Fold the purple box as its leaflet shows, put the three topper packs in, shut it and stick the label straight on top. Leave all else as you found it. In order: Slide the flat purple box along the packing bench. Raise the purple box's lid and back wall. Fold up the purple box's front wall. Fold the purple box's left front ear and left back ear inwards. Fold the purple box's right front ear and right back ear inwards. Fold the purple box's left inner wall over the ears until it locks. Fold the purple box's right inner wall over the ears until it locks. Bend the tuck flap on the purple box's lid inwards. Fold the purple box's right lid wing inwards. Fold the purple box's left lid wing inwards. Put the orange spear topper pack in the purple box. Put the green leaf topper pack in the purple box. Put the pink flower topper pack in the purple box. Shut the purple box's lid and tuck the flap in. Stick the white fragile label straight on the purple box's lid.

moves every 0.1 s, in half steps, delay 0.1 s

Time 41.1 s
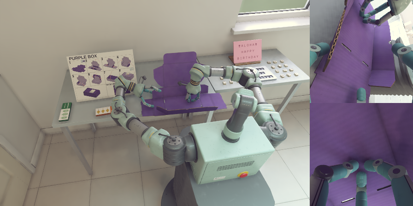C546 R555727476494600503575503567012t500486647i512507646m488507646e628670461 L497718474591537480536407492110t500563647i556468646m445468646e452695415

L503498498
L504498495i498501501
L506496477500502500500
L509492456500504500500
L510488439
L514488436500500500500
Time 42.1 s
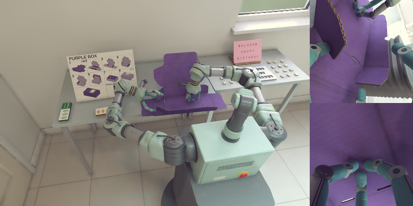C546 R555727476494600503575503567012t500486647i512507646m488507646e628670461 L502717464592539490539408496109t500562647i554468646m445468646e442703398

L570500509499464484500
L572500508500476481500
L575504509501488483500
L578508509502496484500i500501501m501502501
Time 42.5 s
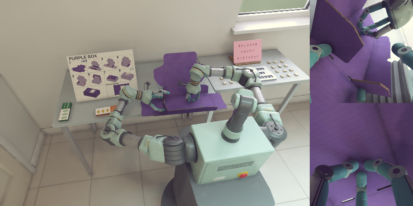C546 R555727476494600503574502567012t500486647i512507646m488507646e628670461 L513717466594531510531405503109t500562647i553469646m445467646e442711393

L578508509501500487500i501501501
L572508508501500490500
L551504505501500494500i502500500
L527502501
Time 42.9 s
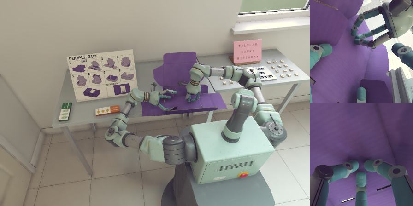C546 R555727476494600503575503567012t500486647i512507646m488507646e628670461 L526718468596524510524403503107t500563647i553470647m447469647e446716397

Li502499500
hold
Lm499499499
Li502499499
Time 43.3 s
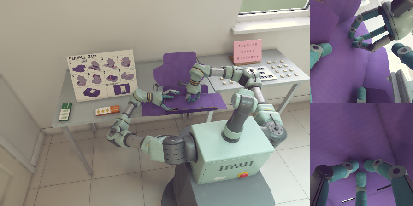C546 R555727476494600503575502567012t500486647i512507646m488507646e628670461 L528718468597524511524403503108t500563647i554470647m447470647e446717397

Lm498499499
Li502498499
Lm498498500
Lm498498500
Lm498498500
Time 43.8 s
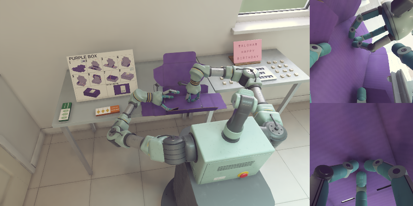C546 R555727476494600503575503567012t500486647i512507646m488507646e628670461 L528718468597524511524403503109t500562647i555469647m446469647e446717397

hold
Lm498499500
hold
hold
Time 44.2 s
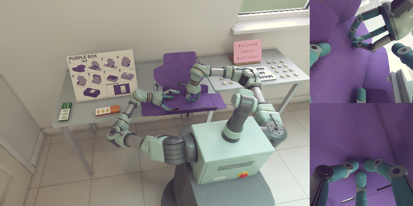C546 R555727476494600503575503567012t500486647i512507646m488507646e628670461 L528718468597524511524403503110t500562647i555469647m445468647e446717397

L469498496499500503500
L438496493500500507500
Rm477514508 L411486491
L411474491499500506500m499500500
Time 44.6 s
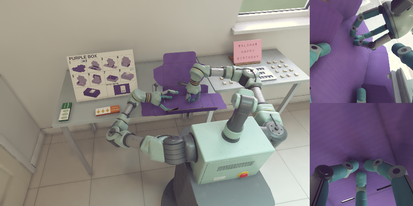C546 R555727476494600503575503567012t500486647i512507646m488507646e628670461 L521718467596526511526403503110t500562647i555468646m445468647e443714394

L427448495498500508500
L449424495499500513500i500500501m501500500
L470402498499500520500i499501500m501501500
L486398500496500524500
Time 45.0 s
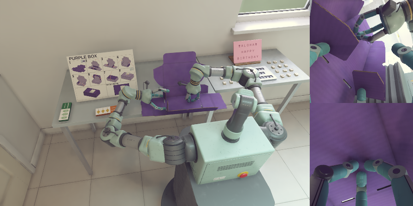C546 R555727476494600503575502567012t500486647i512507646m488507646e628670461 L509710466595531511531405503111t500562647i556468647m444468647e439705393

L494422502498500518500
L498458501498500511500
hold
hold
